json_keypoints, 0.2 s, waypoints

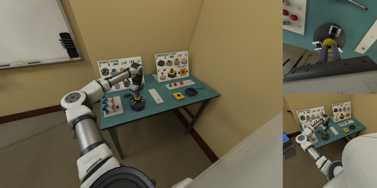R 746 -246 968, 0 1 -100, 43 -90 -1, 15. Base. Head -26 41. Camera 246 -37 1452, 68 -33 -65, -44 -90 0
{"arm": {"points": [745.4, -246.6, 1088.2, 738.2, -229.7, 968.3, 753.4, -261.7, 968.1]}, "base": [0.0, 0.0, 0.000], "head": [-0.451, 0.711]}

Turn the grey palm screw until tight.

{"arm": {"points": [745.8, -246.6, 1088.6, 731.7, -235.7, 968.6, 760.7, -256.0, 968.6]}, "head": [-0.448, 0.712]}
